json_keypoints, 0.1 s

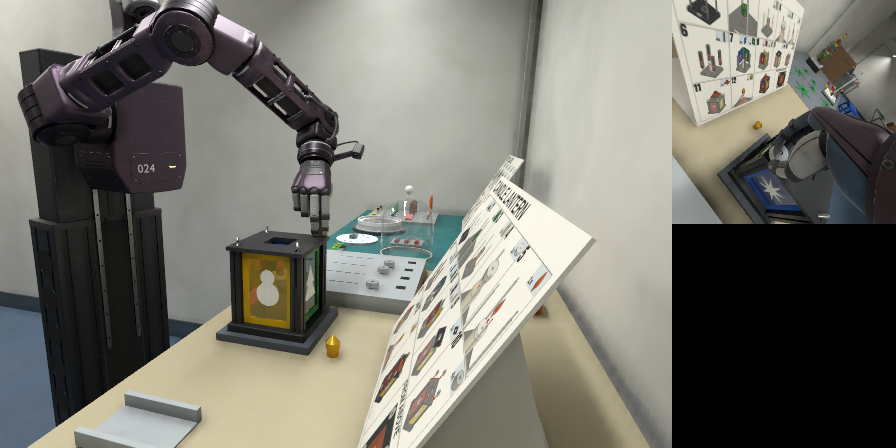R 510 25 135, 1 -1 -100, 50 -86 2, 18, tips 12 23 104, 20 54 105, 5 54 105, -9 35 47, -18 35 42. Base. Camera 900 -563 287, -51 84 -20, 85 52 2
{"arm": {"points": [508.8, 26.6, 254.6, 500.4, 41.3, 134.3, 519.4, 8.6, 134.9], "thumb": [12.3, 23.3, 104.0], "index": [19.9, 53.6, 105.4], "middle": [5.1, 53.8, 104.9], "ring": [-8.7, 35.2, 47.2], "little": [-18.2, 35.1, 42.5]}, "base": [0.0, 0.0, 0.000]}

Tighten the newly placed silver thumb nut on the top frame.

{"arm": {"points": [509.0, 27.0, 255.8, 504.1, 35.1, 135.6, 515.8, 15.7, 135.9], "thumb": [13.3, 32.3, 102.0], "index": [18.9, 48.6, 104.4], "middle": [5.1, 49.8, 103.9], "ring": [-8.9, 35.4, 47.1], "little": [-17.9, 35.1, 42.3]}, "base": [0.0, 0.1, 0.000]}
